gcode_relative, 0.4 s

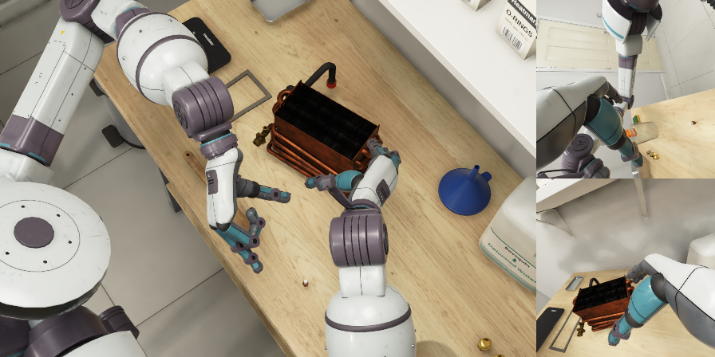R 699 -116 262, -1 73 -69, 100 -5 -6, 119, tips 21 -14 152, 30 130 154, 6 130 155. L 501 -148 287, 43 -63 -65, 83 56 0, 84, tips 21 14 152, 22 -125 154, 8 -55 93. Camera 265 -552 1464, 23 37 -90, 82 -57 -3

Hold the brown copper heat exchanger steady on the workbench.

T1 G91 G1 X16.9 Y40.1 Z-3.6 A-3.8 B-0.1 C9.8 S119.0
T2 G91 G1 X0.0 Y-0.1 Z0.0 A0.0 B0.0 C0.0 S83.3
